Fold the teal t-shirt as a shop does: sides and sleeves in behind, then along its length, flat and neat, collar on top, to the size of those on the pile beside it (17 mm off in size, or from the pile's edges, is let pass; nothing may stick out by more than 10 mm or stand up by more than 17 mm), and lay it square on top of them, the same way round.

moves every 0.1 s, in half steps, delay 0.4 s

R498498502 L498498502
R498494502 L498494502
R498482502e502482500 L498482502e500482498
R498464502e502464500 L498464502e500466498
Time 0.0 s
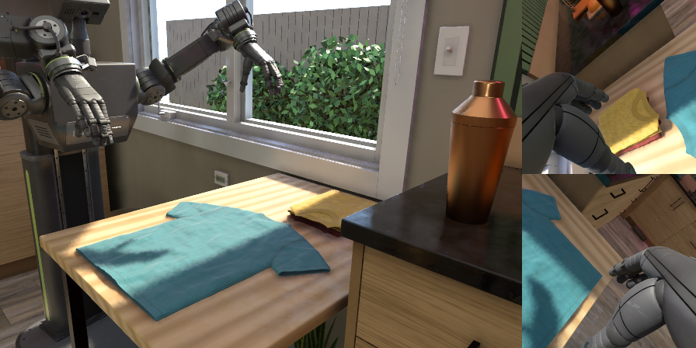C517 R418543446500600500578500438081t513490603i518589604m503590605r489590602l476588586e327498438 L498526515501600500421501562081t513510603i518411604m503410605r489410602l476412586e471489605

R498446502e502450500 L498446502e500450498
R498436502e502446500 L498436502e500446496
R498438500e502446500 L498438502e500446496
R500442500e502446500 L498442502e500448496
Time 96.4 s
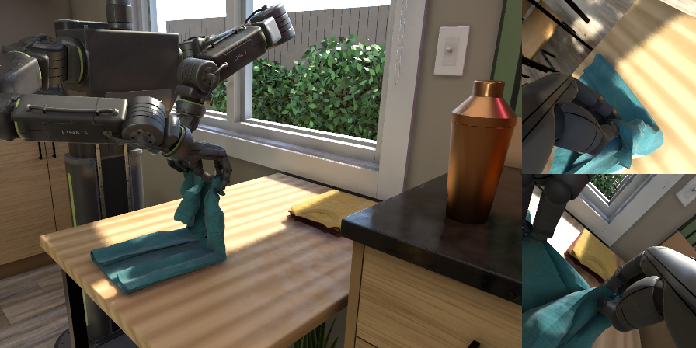C517 R477567448524595519576470558000t516541600i518551606m504547605r489542602l477542592e377527422 L458565473527594521574466558000t516458601i520451606m506454605r489460602l477459592e507487530

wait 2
L500500504
R502498504 L500500506 B500500499
R506498508500498500500e512496500 L504500508500498500500 B500500496
R510498512500496500500e518496500 L508498510 B500500493
R514500514500496500500 L512498512500496500500 B500500490
R520500518500494500500 L514498514500494500500 B500500488
R524498522500494500500 L516498516500492500500 B500500486
R528498526500492500500 L520498520500492500500 B500500484
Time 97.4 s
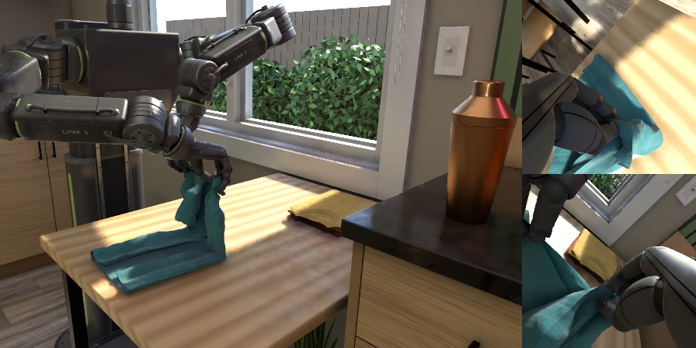C517 R477567448524595519576470558000t516541600i518551606m504547605r489542602l477542592e377527422 L458565473527594521574466558000t516458601i520451606m506454605r489460602l477459592e507487530

R530498528500492500500 L524500522500490500500 B500500481
R534498530500490500500 L526500524500490500500 B500500479
R536498530500490500500 L526500524500490500500e514492526 B500500478
R538498532498488498500 L528498526500490500500 B500500478
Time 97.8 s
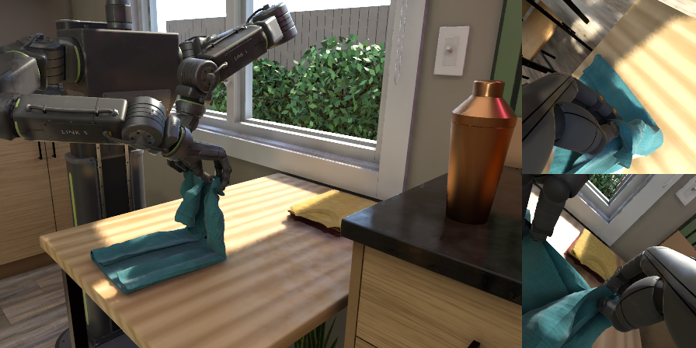C517 R477567448524595519576470558000t516541600i518551606m504547605r489542602l477542592e376527423 L458565473527594521574466557000t516458601i520451606m506454605r489460602l477459592e508486528

R538498534498488498500 L528498526502488498500 B500500477
R540498536500488498500 L528498528502488498500 B500500477
R538498536500490500500e552500508 L528498526500488500500 B500500477
R538498534500490500500e552498508 L528498526500488500500 B500500477
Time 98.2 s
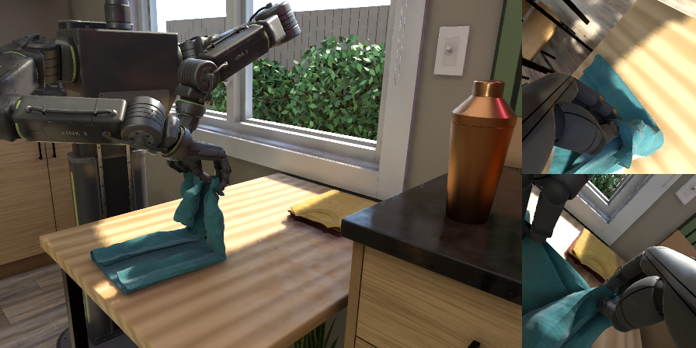C517 R477567448524595519576470558000t516541600i518551606m504547605r489542602l477542592e376528425 L458565473527594521575466557000t516458601i520451606m506454605r489460602l477459592e509486526

R536498532498490500500 L528500526500490500500 B500500478
R534498530500490500500 L526500524500490500500 B500500479
R532500528500490500500 L524500522500490500500 B500500481
R530500526500492500500 L522498520500490498500 B500500483
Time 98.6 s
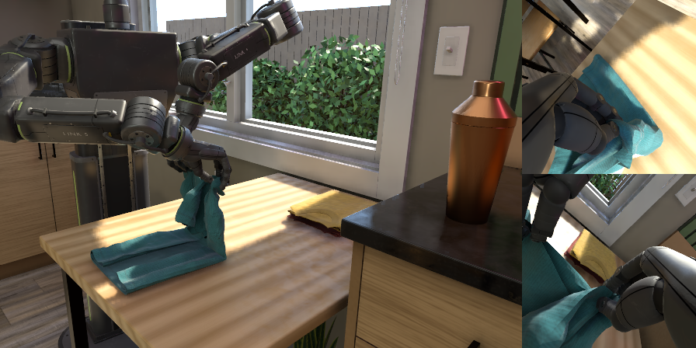C517 R477567448524595519576470558000t516541600i518551606m504547605r489542602l477542592e376529428 L458564473527594521574466557000t516458601i520451606m506454605r489460602l477459592e511484524

R526498524500492500500 L518498518500492498500 B500500485
R522498520 L514498516500494500500 B500500487
R516498516500496498500 L512500512500496500500 B500500490
R512498512500496498500 L508500510500496500500 B500500493
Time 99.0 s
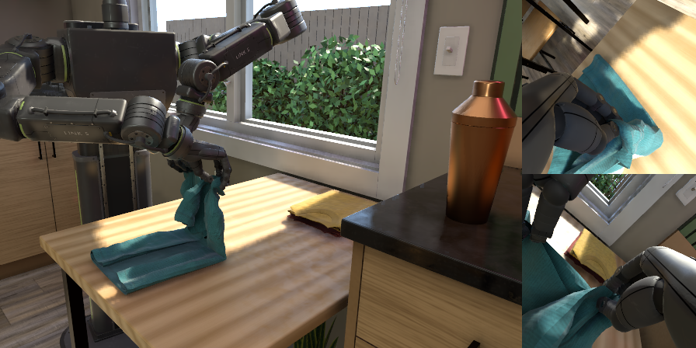C517 R477567448524595519576470558000t516541600i518551606m504547605r489542602l477542592e377529431 L458565473527594521574466558000t516458601i520451606m506454605r489460602l477459592e513484522

L506500508
R502498504 B500500499
hold
L498498502
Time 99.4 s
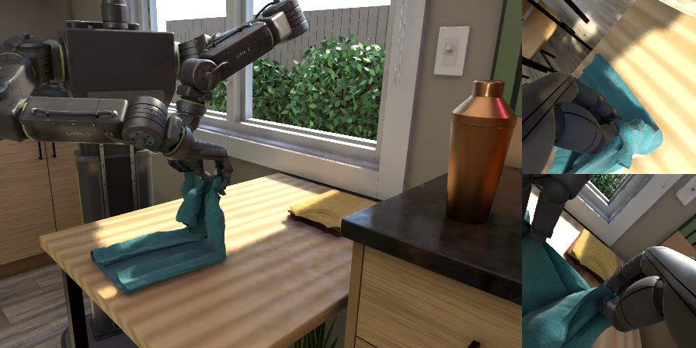C517 R477567449524595519576469558000t516541600i518551606m504547605r489542602l477542592e377529433 L458565473527594521574466558000t516458601i520451606m506454605r489460602l477459592e514483521

hold
hold
hold
hold
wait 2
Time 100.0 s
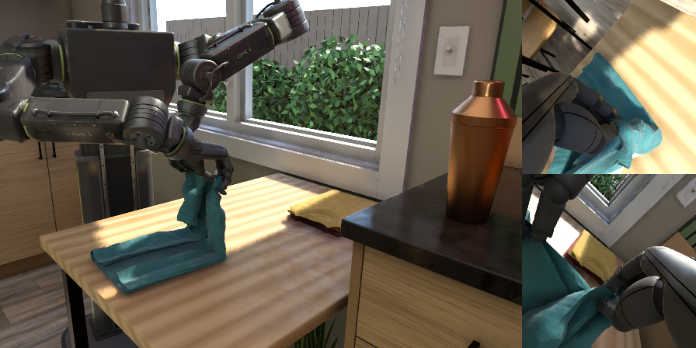C517 R478567449524595519575469558000t516541600i518551606m504547605r489542602l477542592e377530433 L459565473527594521574466558000t516458601i520451606m506454605r489460602l477459592e514483522

hold
L496498500500502498500
R494500500 L494498498
R492500496500500498500 L490498496
R488500494 L488500494502500498500
R486502492502500496500 L486502492504500496500
R484504490 L482504490504500494500
R482506488504500496500 L480508486504500494500
R480508486 L476510484504500494500
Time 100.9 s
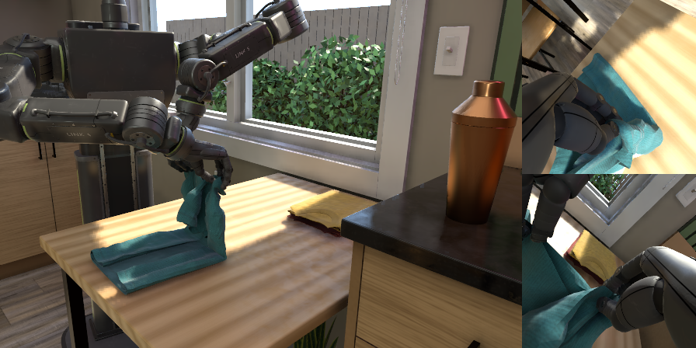C517 R477567449524595519575469558000t516541600i518551606m504547605r489542602l477542592e377530433 L458564473528594521574465557000t516458601i520451606m506454605r489460602l477459592e514483521

R478512484502500496500 L476512484504500492500
R476514482502500496500 L474514482504500492500
R474516482504500496500 L472516480506500492500
R472516480504500496500 L470520480506500492500
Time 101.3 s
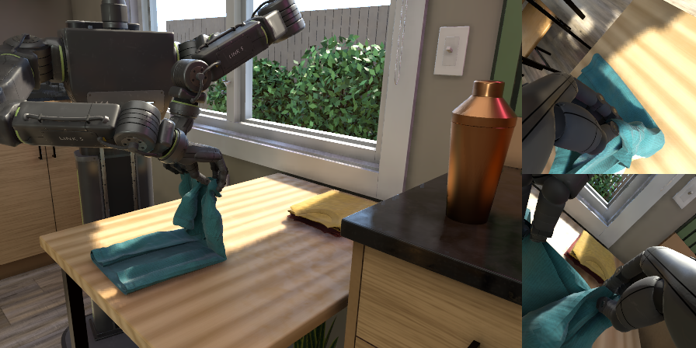C517 R475568447526594520574467558000t516541600i518551606m504547605r489542602l477542592e374531433 L456565471530592524573462556000t516458601i520451606m506454605r489460602l477459592e511483516

R472518480504500494500 L470520478506500490500
R472520480504500494500 L468522478506500490500
R470522480504500494500 L468524478506500490500
R470524478504500496500 L468526478506500492500e462534458
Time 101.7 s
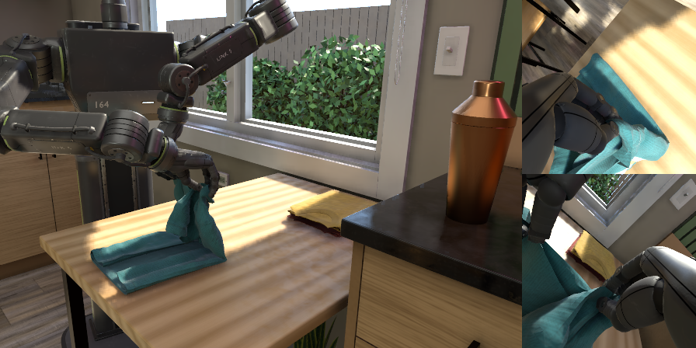C517 R471570444529593522574464557000t516541600i518551606m504547605r489542602l477542592e371534433 L452568468534590526571457555000t516458601i520451606m506455605r489460602l477459592e505484509

R472524478504500496500 L470526478506500490500e464540460
R472524480504500496500 L470526478506500492500
R472524480502500494500 L470528480506500490500e462542464
R474524480502500494500 L470528480506500492500e464546468
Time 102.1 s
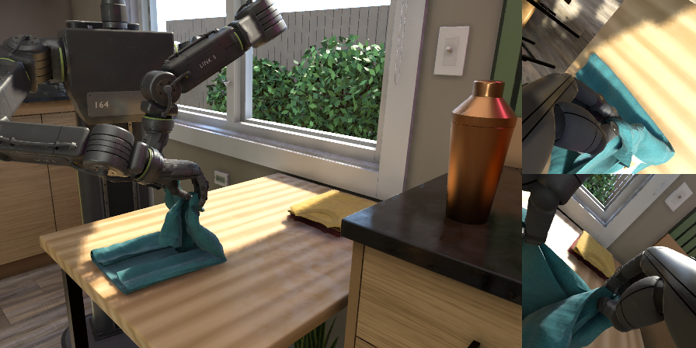C517 R466574440532592524572460556000t516541600i518551606m504547605r489542602l477542592e366538434 L446572463539587530569450553000t516458601i520451606m506455605r489460602l477459592e498486501

R474526482502500496500 L470528480506500492500e462544470
R476524482504500496500 L474526480506500492500e460540472
R478522484504500496500 L476526482504500492500
R480522486 L478524486504500492500
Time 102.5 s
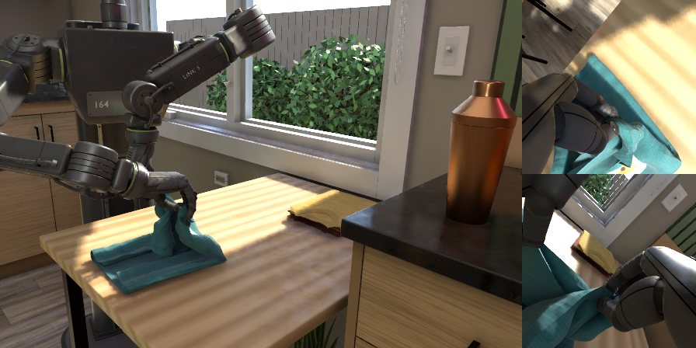C517 R462578436534590527571457555000t516541600i518551606m504547605r489542602l477542592e363541436 L441576459544583534566444551000t516458601i520451606m506455605r489460602l477459592e491493494

R482522488502500496500 L480524486504500494500e470534484
R484520490i498474488e498506502 L482522488504500494500e474538486
R486516490502500498500 L484518490e478538488
R488514492 L486516494502502496500e480534490
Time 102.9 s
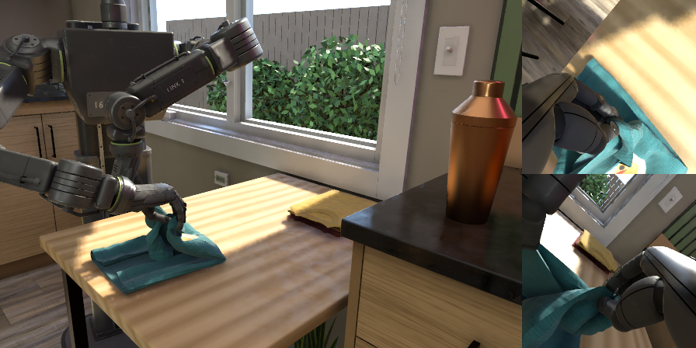C517 R457582432537588529570453554000t516541600i518551606m504547605r489542602l477542592e361544437 L437581455548579538563439549000t516458601i520451606m506455605r489460602l477459592e485499489

R490512494502500498500t502525484r500499500 L490512496e488530494
R494508498 L494510496500500498500e492526494
R496504500 L496506500e496524498
Rm500489495 L498502500e500516500
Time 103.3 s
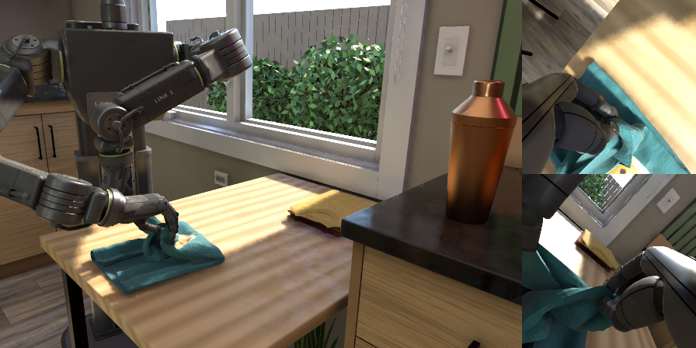C517 R454586430539587530569451554000t516541600i518551606m504547605r489542602l477542592e360545437 L434585453551576540560436547000t516457601i520451606m506455605r489460602l477459592e480505487

L498500502500500500500
Rm500489494
Ri498473488m501489494r500499500l500499500
Rt503525483
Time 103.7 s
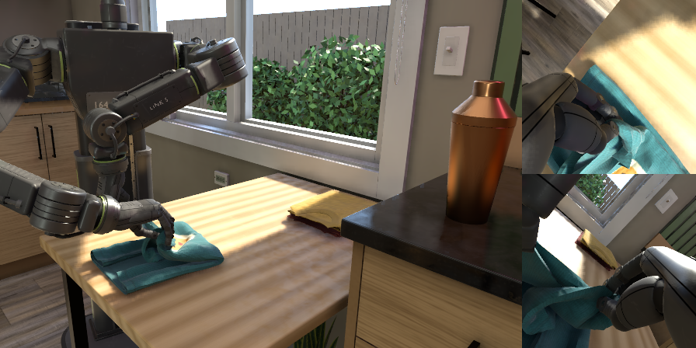C517 R453588429539587531568450553000t516541601i518552607m504547605r489541603l477542592e360546438 L432587451552575540560434546000t516457601i520451606m506455605r489460602l477459592e478510486

hold
hold
R500500502t502526483i498473487 L500500504
R500502500 L500502502e500514500
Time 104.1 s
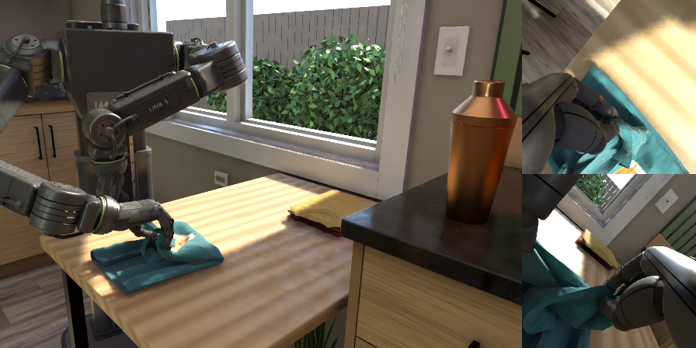C517 R453588429539587531568450553000t515541601i518552607m503546605r489540602l477542592e360546438 L432587451552575540560434546000t516457601i520451606m506455605r489460602l477459592e478511486

R498506500 L498506500502500498500e496522500
R496508498 L496510498e494528500
R492512496500502498500m500489494 L494516500502500496500e488532498
R492516494 L492520498e484534496
R490520494 L492522498502500496500e480536496
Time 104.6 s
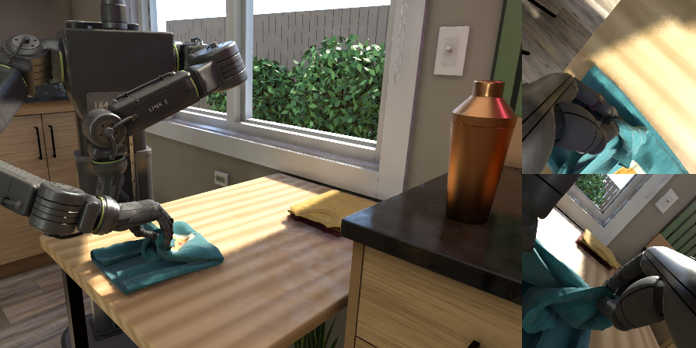C517 R453588428539587531568450553000t516541601i518551607m504546605r489540602l477541592e360546438 L432587451552575540560434546000t516457601i520451606m506455605r489460602l477459592e478511486

R492522494500500498500 L492524496502500496500e480536498
R492524496502500498500 L492526498502500496500e478538498
R492524498 L494526498502502496500e480534500
R494522498502500498500 L494522498e482532500
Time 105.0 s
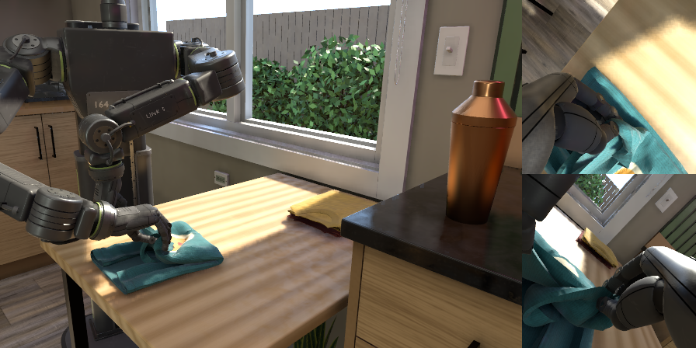C517 R452590427540586531568449553000t515541601i518551607m503546605r489540602l477541592e360547439 L431590451553574541558433545000t516457601i520451606m506455605r489460602l477459592e476516486

R496520498 L496518500502500498500e484528500
R498514500 L496514502502500498500e488522502
R498510500 L498510502
L500506502
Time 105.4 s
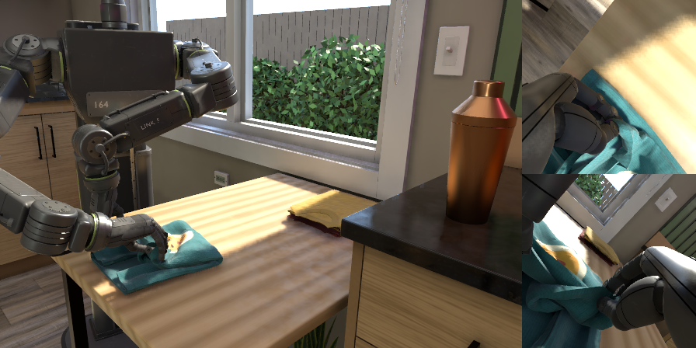C517 R450595426541585532568448552000t515541601i518551607m503546605r489540602l477541592e361549440 L429594450555572542557431544000t516457601i520451606m506455605r489460602l477459592e473522485

hold
hold
hold
hold
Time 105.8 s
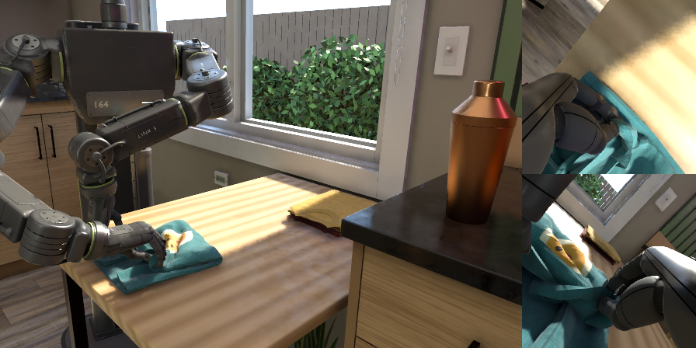C517 R450598426542585532567447552000t515541601i518551607m503546605r489540602l477541592e362550440 L429597449556571543556429543000t516457601i520451606m506455605r489460602l477459592e471526486

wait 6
Rt502524485i498474489m501490495r500501500l500501500 L500498502498500502500t502477485i496523489m499509495r500499500l500499500
R498498502496500504500t500510495i499486494m501499498r499508501l498508501 L500498502496500504500t500492495i497511495m498501498r499492501l498492501e508512504
R498498500494500508500t498487502i500503498m500511500r499517501l499518501 L498496502494500508500t497514502i498495498m498489500r499482501l499483501e518512508
R498498500490500512500t497476503i499511498m500514499r500520501l501518500 L498496500492500512500t497526504i499486499m498486500r499480500l500481500
R498496500488500514500t497473504i499513499m500515500r501513499l501513499 L496494500488500516500t498529504i499486499m499484501r501485500
R496496500486500518500t498480502i500511500m500510500r501508499l501507499 L496494498484500520500r501492499l501493499
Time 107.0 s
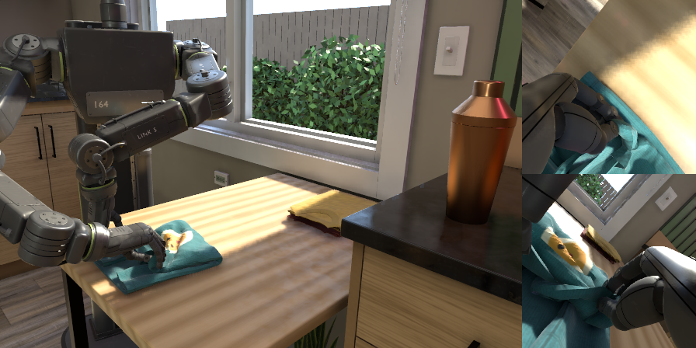C517 R449598426542585532567447552000t515541601i518551607m503546605r489540602l477542592e362550440 L429598449556571543556430543000t516458601i520451606m506455605r489459602l477458592e471526486

R496496500484500522500t500493500i500504500m500505500r500505499l500505499 L494494498482500524500t500507500i500497500l501495500
R496496500482500524500m500501500 L494494498480498526500m500499500
R496496498480500526500t500502500i500499500r500502500l500502500 L496496496478498528500
R496496498478500528500 L496496496478498528500t500499500
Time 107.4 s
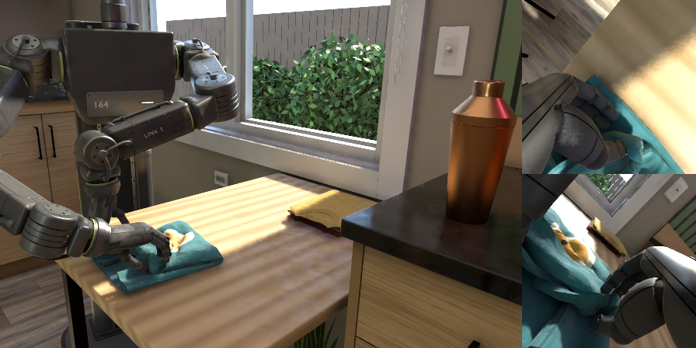C517 R449598425536590527571455555030t513519604i517561605m503561605r489559603l477560592e361548439 L428597448550577539561436547029t513481604i518438605m503440605r489439603l476439592e475528487

R494496498478500528500 L494496496478500530500
R494496500480500526500 L494498498478500528500
R494498498482500524500 L494500498480500526500
R496498500482500522500 L496500498482500524500
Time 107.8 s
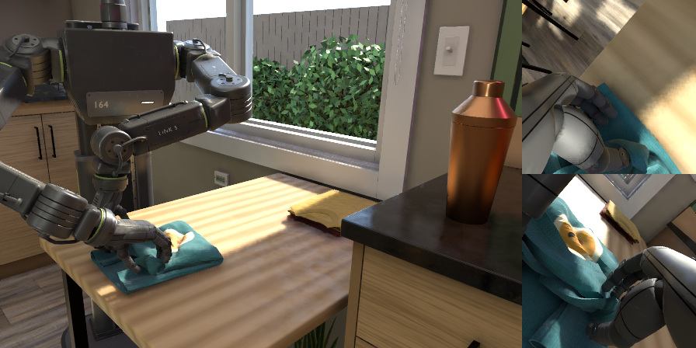C517 R448598424522596517576472559035t513515604i518563605m503563605r489563602l477565592e360544437 L426597447537588529570453554035t513485604i518437605m503437605r489437602l477435592e483529490

R498498500484500520500e516472490 L496500500484500522500
R498498500488500516500 L498500500486500518500
R498498500492500512500 L498500500490500514500
R498498502494500508500 L498500500494500508500
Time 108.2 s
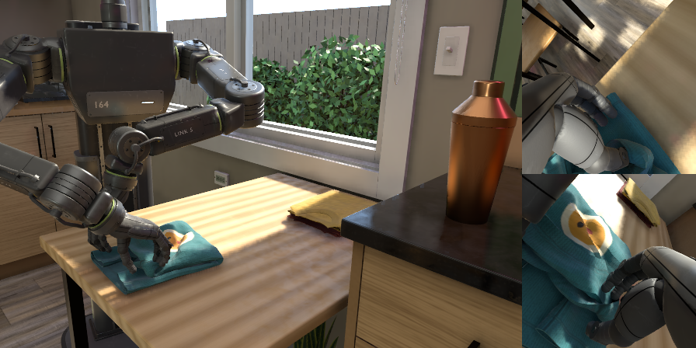C517 R446598423507600505579492561035t512516605i518563605m503563605r489563602l477565592e361539435 L425597446522596517576472559034t513484604i518437605m503437605r489437602l477435592e490532495

hold
L498500502498500502500
hold
hold
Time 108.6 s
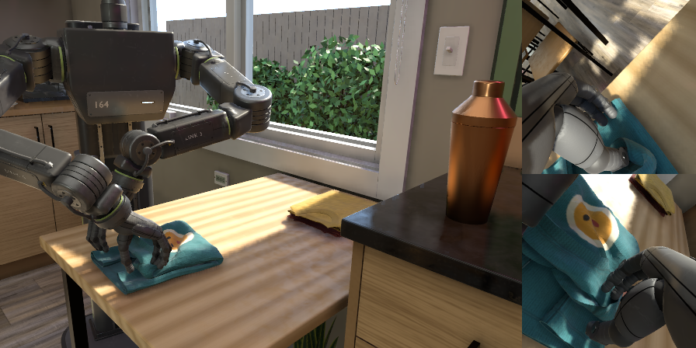C517 R445598422498600498579503561035t512516605i518563605m503563605r489563602l477565592e363535433 L424597445512599509578485560034t513484604i518437605m503437605r489437602l477435592e494535499

hold
hold
R498498500 L498498502
R496498498 L496498500498500502500
R492498496 L494500498
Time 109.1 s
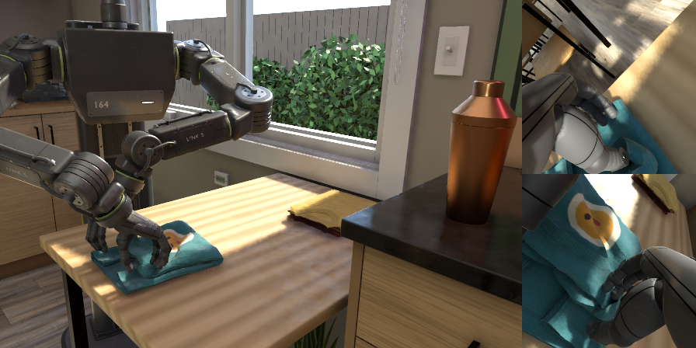C517 R445598422496600497579505561035t512516605i518563605m503563605r489563602l477565592e363534433 L424597445511599508578486561034t513484604i518437605m503437605r489437602l477435592e495536500

R490500494 L490500496498500504500
R486500492 L488500494496500504500
R484500490 L486500492496500506500
R484498488 L486500490494498506500
R482500488 L486500490496498506500
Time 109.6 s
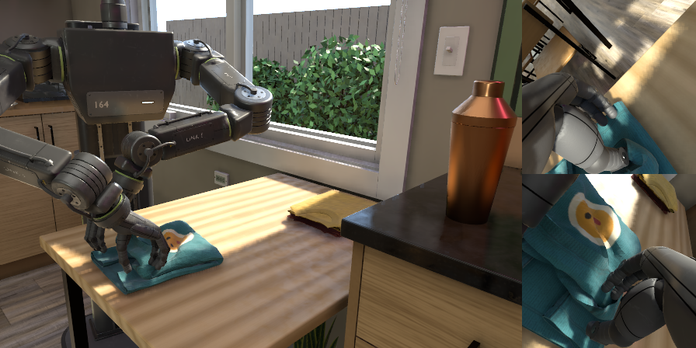C517 R444598421496600497579505561035t512516605i518563605m503563605r489563602l477565592e363534433 L423597444510599508579487561034t513484604i518437605m503437605r489437602l477435592e495536500

R482500486 L486500492494500506500
R482500488 L486500492494500506500
R484498488500500502500 L486500492494500506500
R484498488 L486500492496500506500
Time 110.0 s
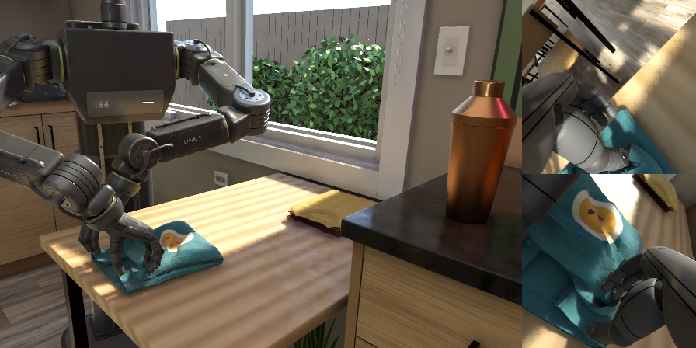C517 R442598419496600497579505561035t512516605i518563605m503563605r489563602l477565592e361534433 L420598443507600505579491561034t513484604i518437605m503437605r489437602l477435592e493537500

R486498488 L486500492496500506500
R488498490500500500500 L488500494
R490500494 L492500496496500504500
R492500498 L494498498
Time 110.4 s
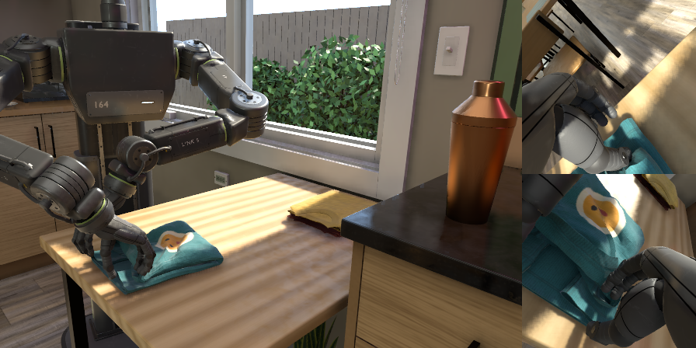C517 R439598417496600497579505561035t512516605i518563605m503563605r489563602l477565592e359534433 L418598441503600502579496561034t513484604i518437605m503437605r489437602l477435592e492539499

R496498500
hold
R500498502 L500500502
hold
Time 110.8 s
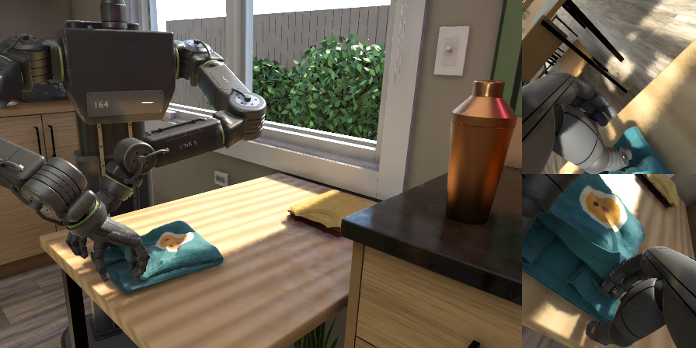C517 R437598415496600497579505561035t512516605i518563605m503563605r489563602l477565592e359534433 L416598439501600501579499561034t513484604i518437605m503437605r489437602l477435592e491540499

hold
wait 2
R498498500 L498498502
R496498498 L496498500
R490500496 L492500496
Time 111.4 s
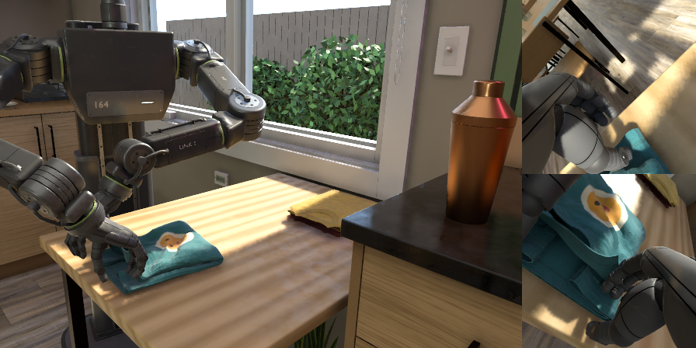C517 R436598414496600497579505561035t512516605i518563605m503563605r489563602l477565592e358534433 L415598439500600500579500561034t513484604i518437605m503437605r489437602l477435592e490540499

R486500492 L488500492
R482500488 L484500490500500502500
R478500486 L482500488
R478502486 L482502488
R476502486 L480500488
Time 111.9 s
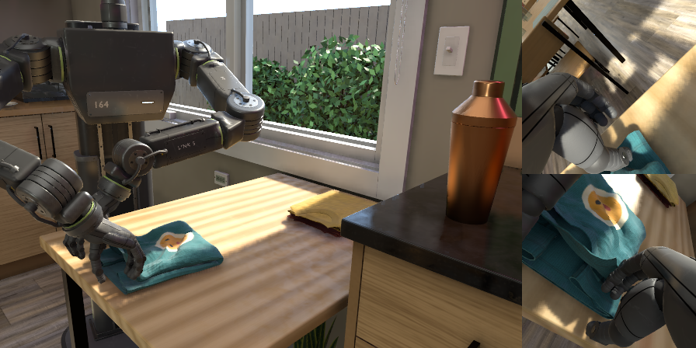C517 R435598414496600497579505561035t512516605i518563605m503563605r489563602l477565592e358534433 L414598438500600500579500561034t513484604i518437605m503437605r489437602l477435592e490540499

R478500486e496494498 L482500490
R482500488 L484500490
R488500492 L490500494
R492500496 L494500496
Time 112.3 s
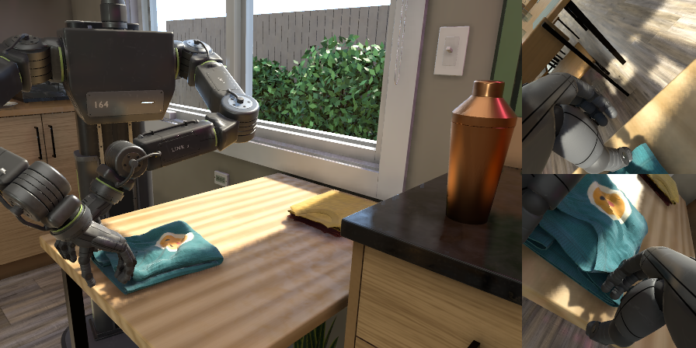C517 R432599411496600497579505561035t512516605i518563605m503563605r489563602l477565592e356534433 L411599436500600500579500561034t513484604i518437605m503437605r489437602l477435592e486541497

R494496500 L496496500
L498492502
R498492502 L500484504498498500500
R498488504 L502476506498494500500
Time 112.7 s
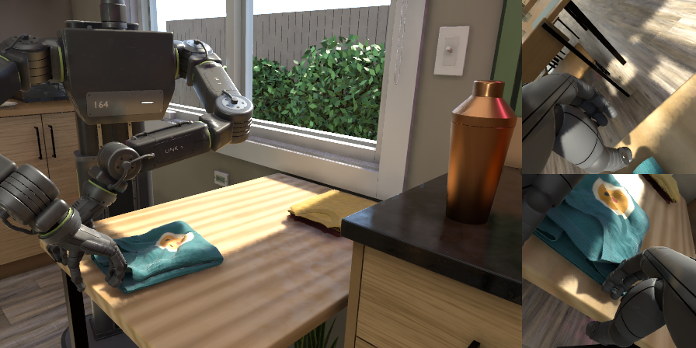C517 R429599408496600497579505561035t512516605i518563605m503563605r489563602l477565592e355534433 L409599434500600501579500561034t513484604i518437605m503437605r489437602l477435592e483541495

R496484504 L504468510500492500500
R494482504 L504462512500492500500
R494480506500500498500 L508456516500490500500
R494478506 L512452520500490500500
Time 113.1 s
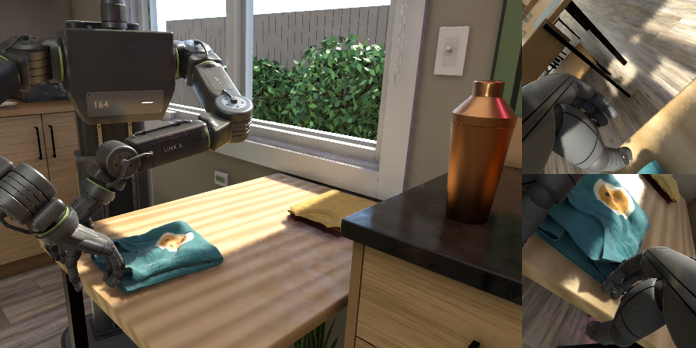C517 R428599408496600497579505561035t512516605i518563605m503563605r489563602l477565592e354533433 L408598433500600500579500562034t513484604i518437605m503437605r489437602l477435592e483541495

R492474506502500498500 L516450528500488500500
R490472506 L520448534500486500500e536474510
R490470506 L526448542500486500500
R490470506502500498500 L532450548502486500500
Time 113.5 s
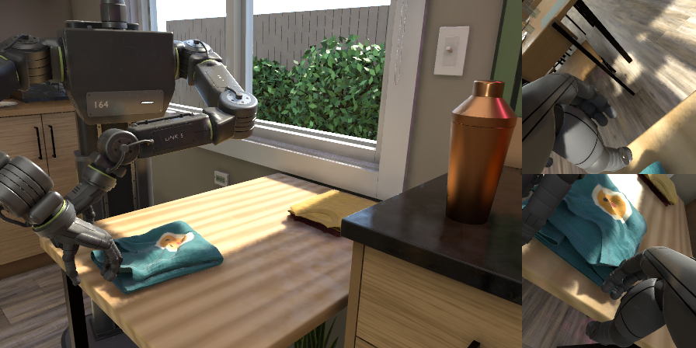C517 R427596408496600497579505561035t512516605i518563605m503563605r489563602l477565592e352532433 L409591435500600500575500566034t513484604i518437605m503437605r489437602l477435592e485538495

R490468506 L536454554502486500500
R492468508 L542458560502486500500
R490470506500500498500 L546462566500486500500
R490472506 L550466572500486500500
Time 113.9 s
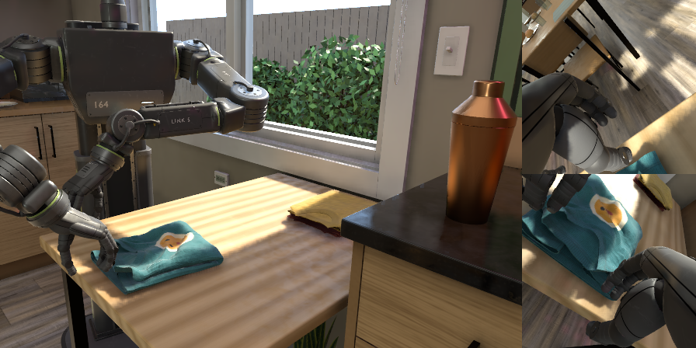C517 R425591409497600498579504561035t512516605i518563605m503563605r489563602l477565592e349530433 L413582441499600499569501572034t513484604i518437605m503437605r489437602l477435592e492534497

R492472506502500498500 L550472574500486498500
R492474506 L550476572502488500500
R494476506 L548480568502490500500
R494478506 L546484564502490500500
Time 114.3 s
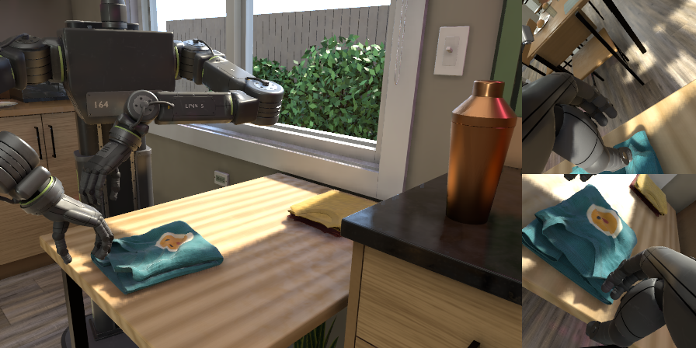C517 R423586410499600498579502561035t512516605i518563605m503563605r489563602l477565592e346528433 L420575451499600499563501578034t513484604i518437605m503437605r489437602l477435592e501532503

R494482504 L540490556502492498500
R494486504 L532494548502494498500e530490538
R496490504502500498500 L524496536502496500500e522490530
R498492502 L516496524
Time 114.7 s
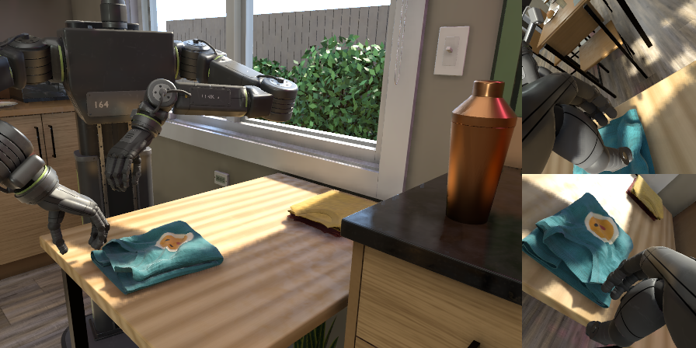C517 R422582410499600499579501561035t512516605i518563605m503563605r489563602l477565592e344527433 L428571463499600499557501582034t513484604i518437605m503437605r489437602l477435592e510531512

L508498514
hold
hold
hold
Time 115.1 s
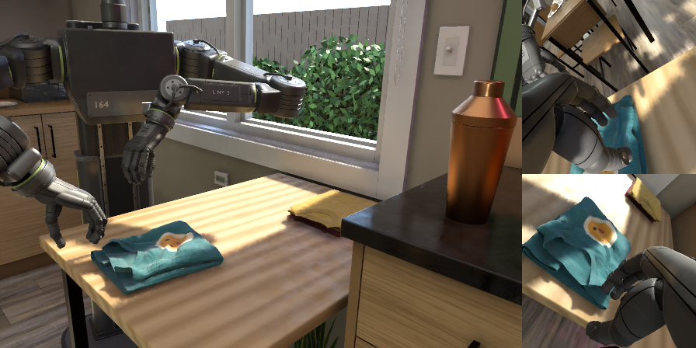C517 R421580411500600500579500561035t512516605i518563605m503563605r489563602l477565592e343526433 L434570470499600500554501584034t513484604i518437605m503437605r489437602l477435592e516530520

B500500501
R500498504 B500500509
B500500525
B500500542
B500500556
B500500564
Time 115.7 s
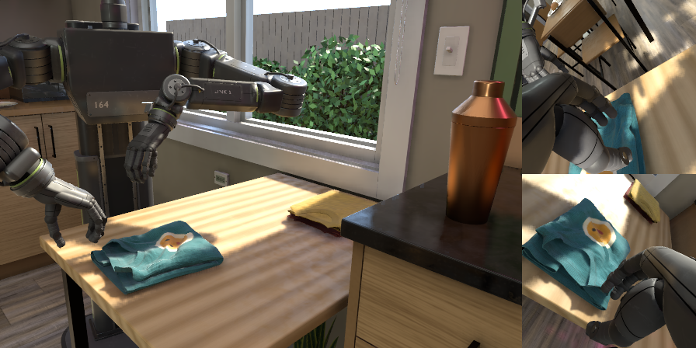C517 R421580410500600500579500561035t512516605i518563605m503563605r489563602l477565592e343526433 L434570472499600500554500584034t513484604i518437605m503437605r489437602l477435592e517529521

B500500567
B500500565
B500500557
B500500545
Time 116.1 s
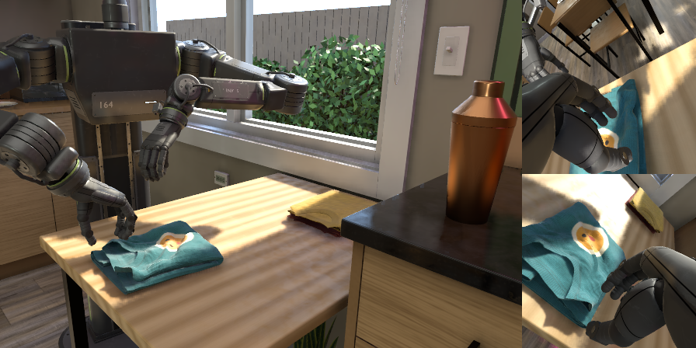C517 R436580414500600500572500570035t512516605i518563605m503563605r489563602l477565592e355526427 L442570476499600500544500590034t513484604i518437605m503437605r489437602l477435592e519529535

B500500529
hold
hold
Rt500499500i500501500r500501500l500501500 Lt500501500i500499500m500499500r500499500l500499500 B500500500
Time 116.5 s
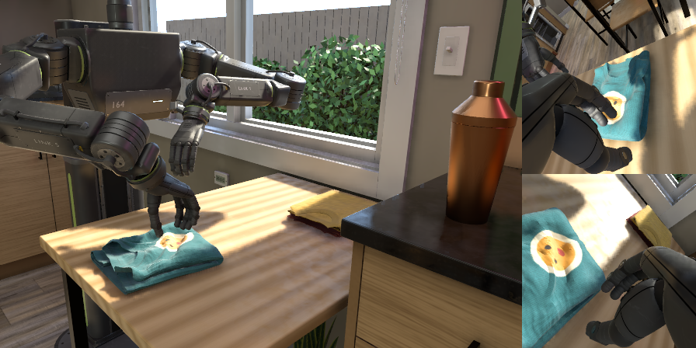C517 R461579424500600500557500582035t512516605i518563605m503563605r489563602l477565592e379526422 L455570486499600500526500597034t513484604i518437605m503437605r489437602l477435592e519529558

R500498504t500496500i500504500m500504500r500504500l500504500 L498500498t500504500i500496500m500496500r500496500l500496500
R502500508500502500500 L500502496498502500500
R504500514498504500500m500503500 L498506490498506500500
R504502516498506498500 L496508484498508500500
